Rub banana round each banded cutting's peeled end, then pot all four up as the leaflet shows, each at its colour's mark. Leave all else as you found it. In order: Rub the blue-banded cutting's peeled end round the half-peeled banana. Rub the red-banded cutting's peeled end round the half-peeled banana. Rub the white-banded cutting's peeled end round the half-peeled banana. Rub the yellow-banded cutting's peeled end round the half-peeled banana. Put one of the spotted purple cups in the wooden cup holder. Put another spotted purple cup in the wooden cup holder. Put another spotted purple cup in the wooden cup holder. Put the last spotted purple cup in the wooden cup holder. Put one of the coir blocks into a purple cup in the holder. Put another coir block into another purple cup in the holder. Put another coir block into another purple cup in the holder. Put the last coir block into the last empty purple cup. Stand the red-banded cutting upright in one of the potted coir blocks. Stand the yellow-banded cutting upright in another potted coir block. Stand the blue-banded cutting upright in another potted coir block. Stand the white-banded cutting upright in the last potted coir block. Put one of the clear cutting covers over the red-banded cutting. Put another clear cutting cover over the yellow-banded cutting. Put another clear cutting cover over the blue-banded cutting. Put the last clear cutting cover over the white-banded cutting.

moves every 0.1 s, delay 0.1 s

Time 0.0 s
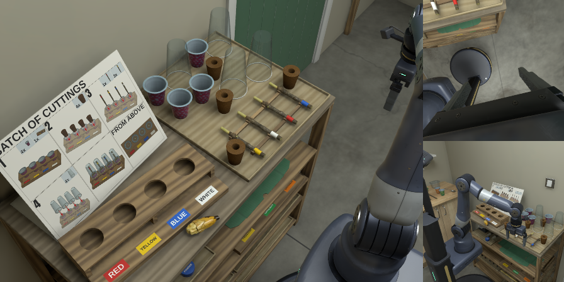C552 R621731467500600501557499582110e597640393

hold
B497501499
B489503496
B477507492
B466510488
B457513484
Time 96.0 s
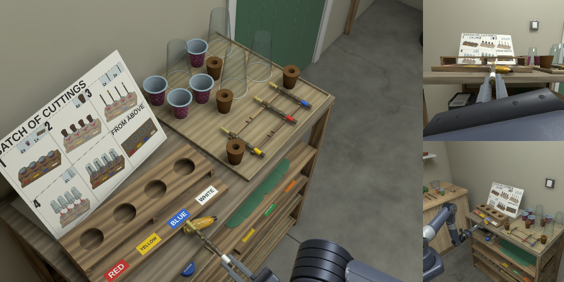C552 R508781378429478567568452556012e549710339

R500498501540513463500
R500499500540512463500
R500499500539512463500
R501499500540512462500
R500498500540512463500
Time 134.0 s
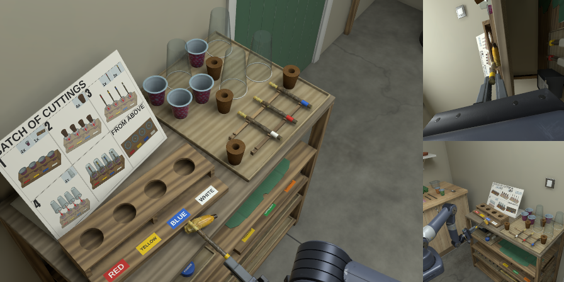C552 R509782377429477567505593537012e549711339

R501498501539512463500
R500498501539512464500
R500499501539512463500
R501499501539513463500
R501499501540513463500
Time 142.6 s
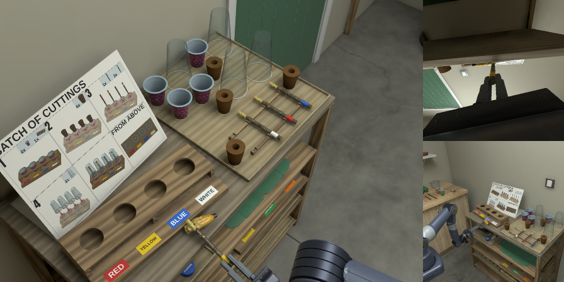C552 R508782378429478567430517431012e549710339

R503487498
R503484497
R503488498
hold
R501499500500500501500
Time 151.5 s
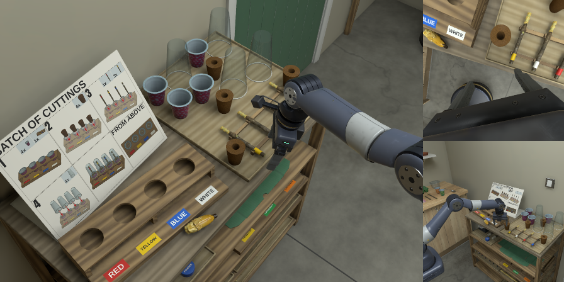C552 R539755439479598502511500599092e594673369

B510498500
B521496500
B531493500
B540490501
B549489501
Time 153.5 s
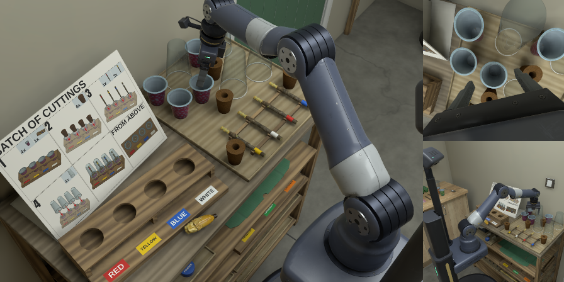C552 R494755511479598502510500599092e550672442

hold
hold
hold
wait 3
R501509499
R500519498
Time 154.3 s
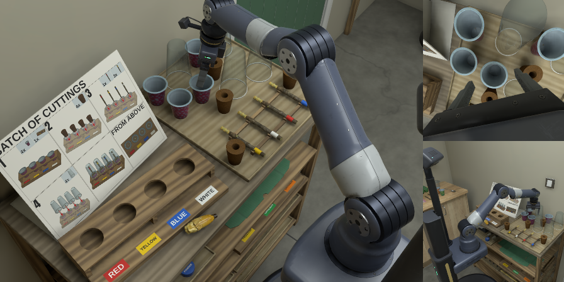C552 R494756512479598502510500599092e550673442

R499523498
R499522498500499499500
R500516499
R500512499
R500508499
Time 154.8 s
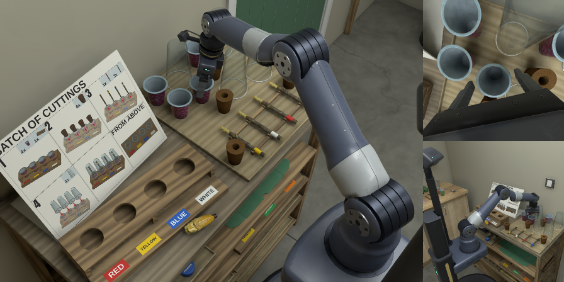C552 R494767511480598502509500600092e548677444

R500506499
hold
hold
R501499500500500500476
hold
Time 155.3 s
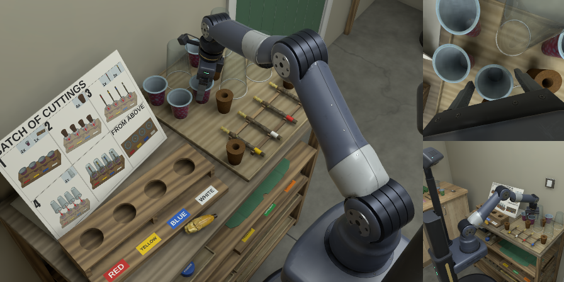C552 R493769511480598502509500600091e547678445

R500500500
hold
hold
R501500499
hold
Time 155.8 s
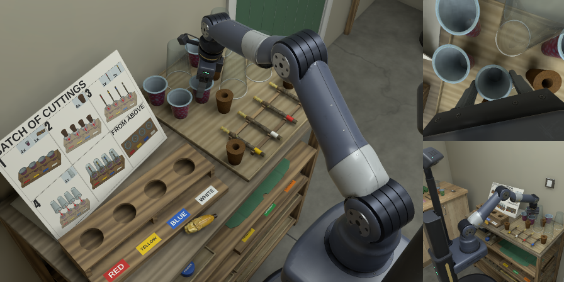C552 R493769511480598502509500600070e547678445

hold
R501485496
R502471489500499500500
R504464472501495501500
R506467456500492500500
R505467447500490500500
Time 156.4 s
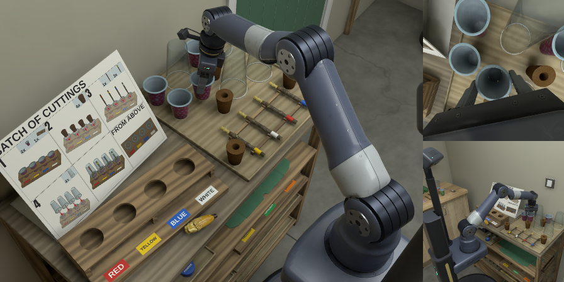C552 R494758503479598501505500600070e551665435

R502470445500489500500
R495476444499489500500
R488481442499489500500
R481487442499489500500
R475491443500489500500
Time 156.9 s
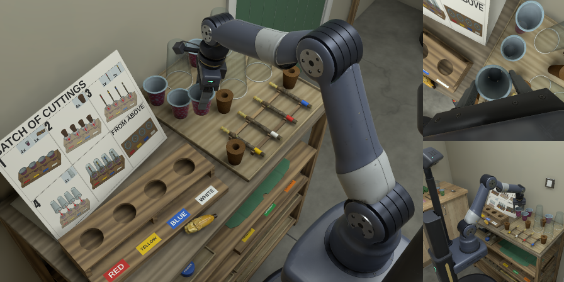C552 R491745473480598497485499599070e555651416

R469496448500490500500
R465499449499490500500
R464500450499490500500
R464499450499490500500
R464499451500490500500
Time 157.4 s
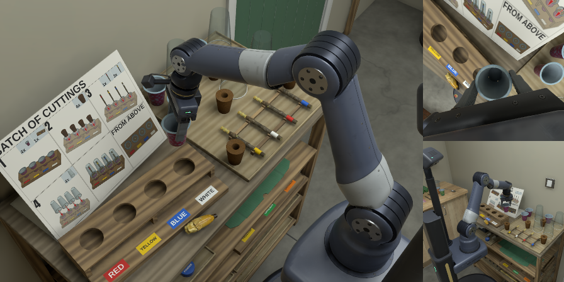C552 R473743445481598494466500594070e548650406

R463500451500490500500
R464500451499490500500
R464499450499490501500
R464499450500490501500
R464499451500490501500
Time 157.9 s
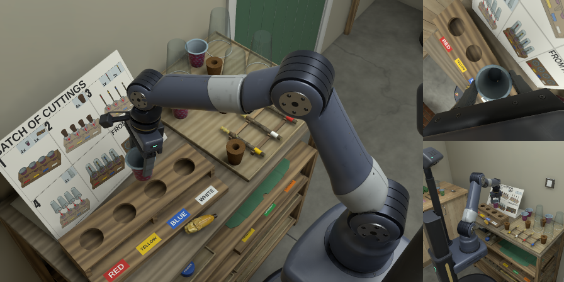C552 R453743418483598490449500586070e536655397

R465499452499490500500
R465499452499490500500
R464500451500490501500
R466502454500491501500
R477509468499493501500
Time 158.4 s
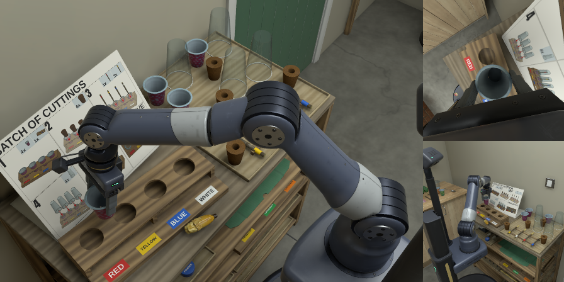C552 R433744391485598487434500575070e522666388

R489515483499496501500
R497511494
R500504498
hold
hold
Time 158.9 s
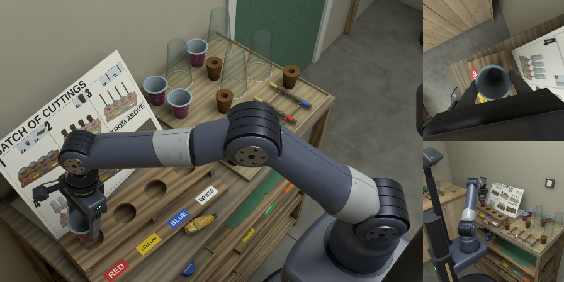C552 R428749384485598486430500572070e518670386

hold
hold
R502498501
R502498502
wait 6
R501509499
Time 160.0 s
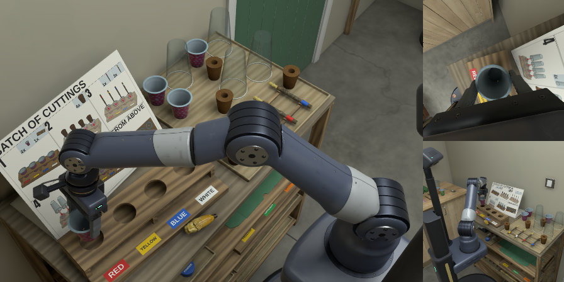C552 R428748384485598486430500572070e518670386

R501520499
R501525500
R501523500
R501521500
R501517500
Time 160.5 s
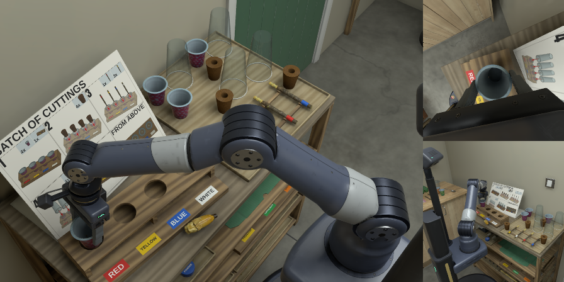C552 R428759384485598486430500572070e516674386

R502512500
R502508500500500500518
R501503500
hold
R501499500
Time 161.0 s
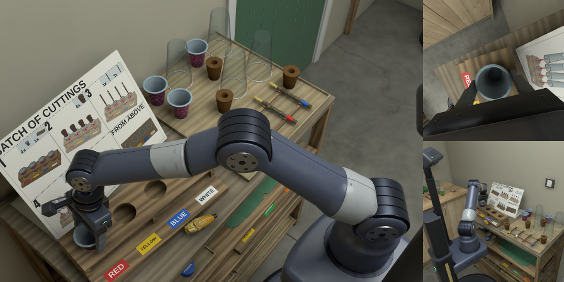C552 R428765384485598486430500572083e515675386

hold
hold
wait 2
R502485503
R505472509500502500504
R513472526500506500500
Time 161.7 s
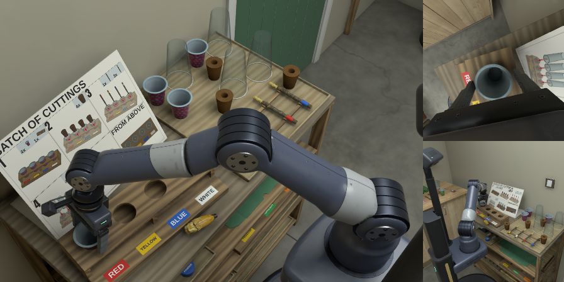C552 R428760385485598486430500572088e517672387

R520482542500509500500
R525490552500512500500
R526496554500512500500
R526498555500512500500
R525497555501512500500
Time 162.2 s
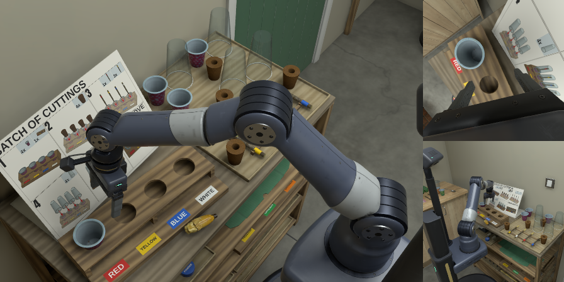C552 R439754409482598488445500584092e526664398

R526497555501513499500
R526497554500513499500
R526498555500512500500
R526497555501512500500
R526497554501512500500
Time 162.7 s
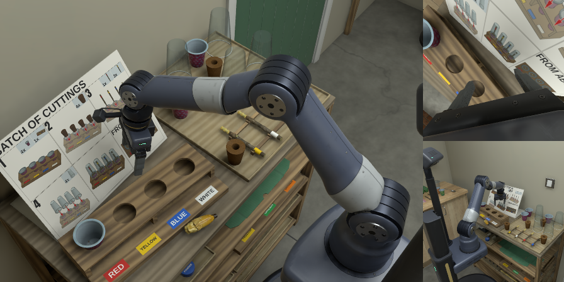C552 R453753439481598493466500594092e534661410

R526498555500513500500
R526498555500513500500
R526498555500512500500
R526497554501512500500
R526498555501512500500
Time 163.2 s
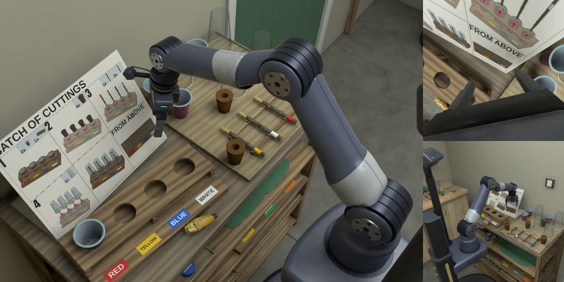C552 R466752469480598497489500599092e540663423

R526498554500512500500
R524499550500512500500
R518505538501509500500
R511511522501505500500
R505509509
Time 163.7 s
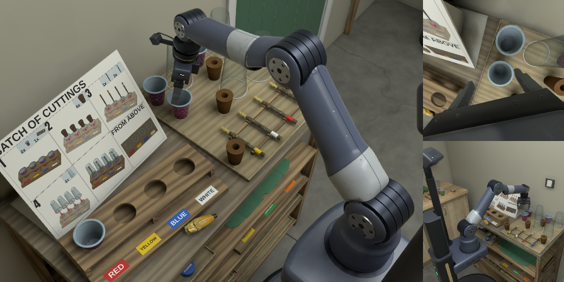C552 R478753494480598502509500600092e543670434

hold
hold
R500498499500500500500
hold
R501499499
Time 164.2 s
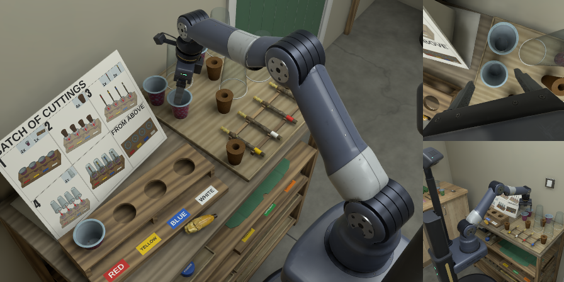C552 R478755496480598502510500600092e543670434

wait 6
R500500499
hold
hold
hold
R500509499
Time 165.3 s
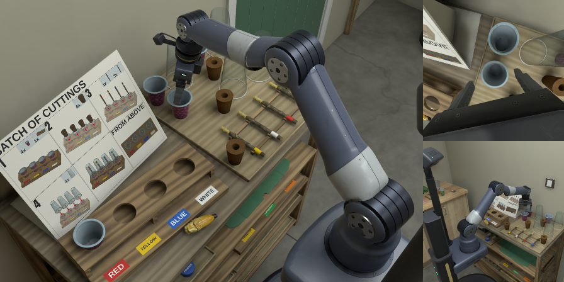C552 R478755496480598502510500600092e543670434

R500519500
R499523500
R499521500
R499517499
R500513499
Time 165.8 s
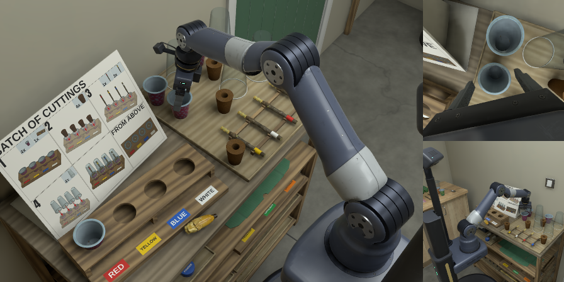C552 R477765496480598502510500600092e540674436

R500508500
R500505500
R501502500
hold
hold
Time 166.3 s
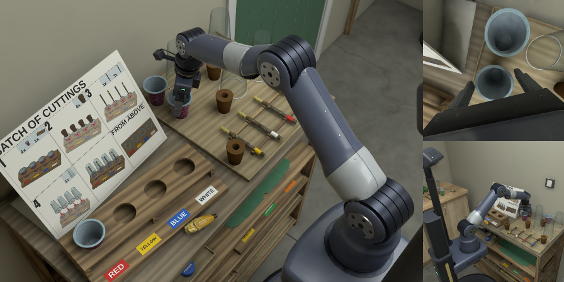C552 R477769496480598502510500600092e540676437

R501500499500500500476
hold
hold
hold
hold
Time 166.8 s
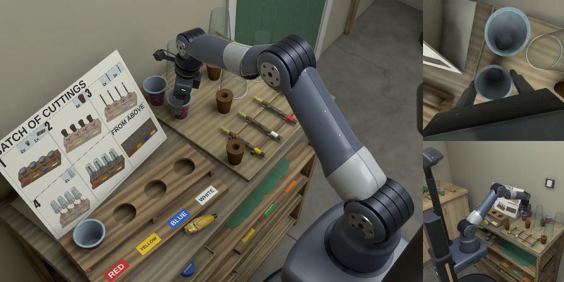C552 R477769496480598502510500600072e540676437

hold
hold
hold
R502485497
R504470491500498500500
R510462476500495501500
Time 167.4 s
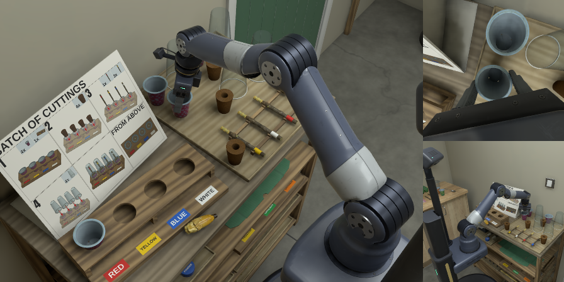C552 R478763494480598502509500600069e541672435

R516464461500492500500
R517465452500489500500
R513469449500488500500
R504475446500488500500
R493482444499488499500
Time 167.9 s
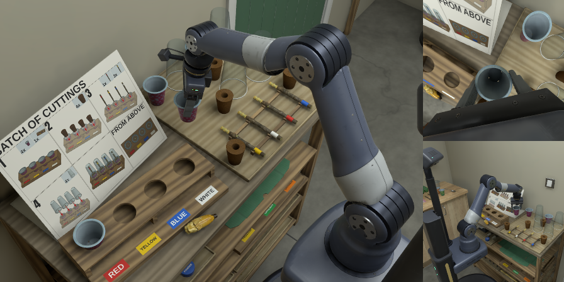C552 R484746469479598499490499599069e551653417

R482489443499488499500
R475495445499488500500
R471499447500489500500
R469500448500489500500
R468499448499489500500
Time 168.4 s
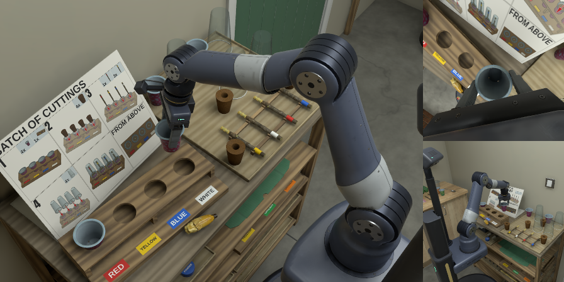C552 R470743439481598494468499595069e547650405

R469499449499489500500
R468500449500489500500
R468500450500490501500
R468499449499490501500
R471501452499490500500
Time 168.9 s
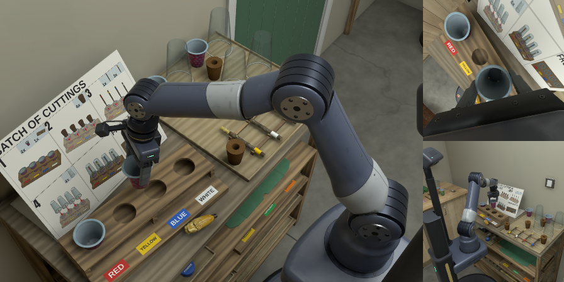C552 R452743411482598490450500587069e537654395

R480509466500492500500
R490516483500496501500
R497511494
R500504498
R501499500
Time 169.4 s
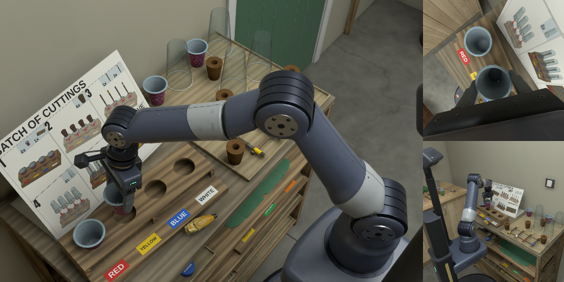C552 R446749401483598489444500583069e532658392

hold
hold
hold
hold
R501499501
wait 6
R501509500
R501519500
R501524499
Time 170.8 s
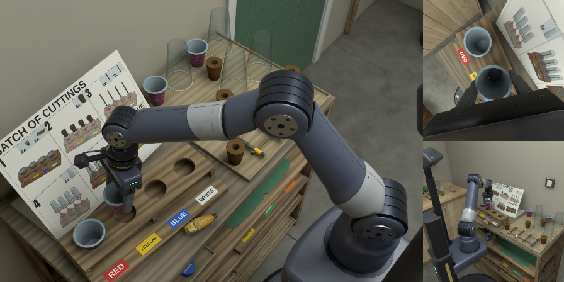C552 R445752402483598489444500583069e530659393

R502523500
R502521500
R501517501
R501512500
R502508500499500500519
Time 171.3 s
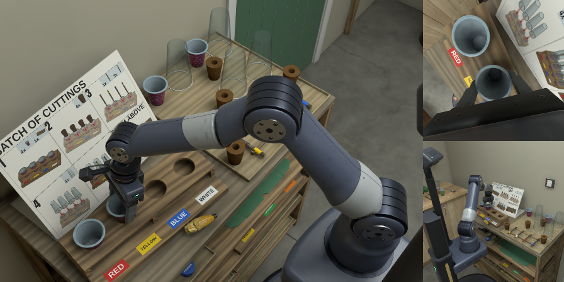C552 R445763402483598489444500583069e526662393

hold
R501501500
hold
R501499500
hold
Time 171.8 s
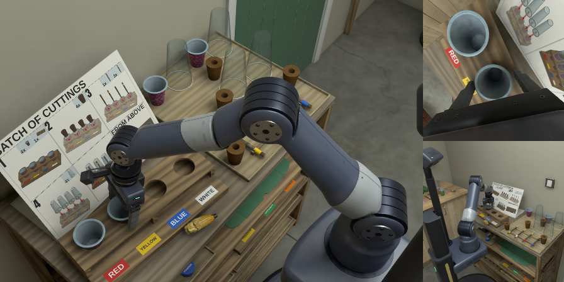C552 R445765401483598488444501583088e526663394

hold
R503485503
R506472508500502501504
R515472523500507502500
R525482539500511502500
R531489548500513503500
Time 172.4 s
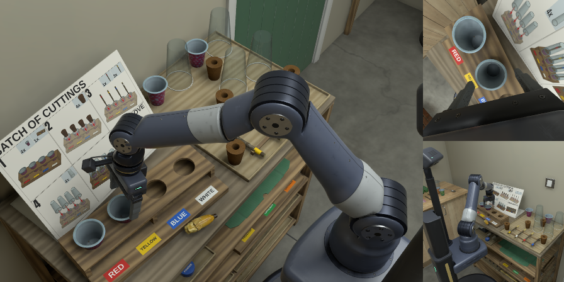C552 R450755409481598489450500586092e534656397

R532495549500514503500
R533497551500514503500
R533497551500514503500
R533497551500514503500
R532498551500514502500
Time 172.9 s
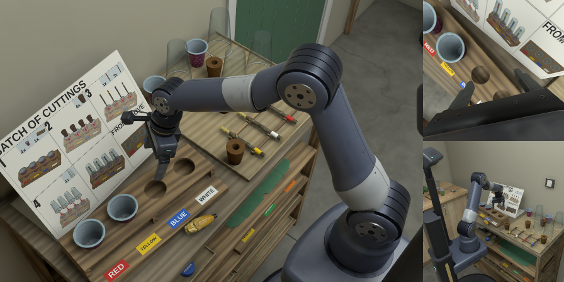C552 R467753436473596495474498597092e546651406

R529497552501515502500
R525497554500515503500
R517497556500515503500
R508498559500516503500
R497498559501517503500
